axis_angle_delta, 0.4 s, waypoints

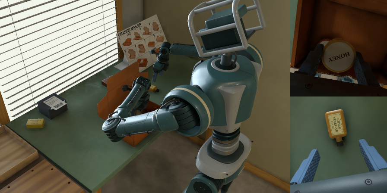R 582 -334 111, 23 3 -97, 15 -99 1, 72. L 445 29 127, 22 0 -97, 0 -100 0, 55. Base. Camera -379 972 1165, 50 -62 -60, -78 -63 0

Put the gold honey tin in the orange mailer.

right position: 0.0 0.0 0.1; rotation: -0.59 -0.71 -0.39 0.2
left position: -1.4 -5.9 0.0; rotation: -0.24 -0.63 0.74 0.5; gripper: 4.0
base: 0.1 0.0 0.0
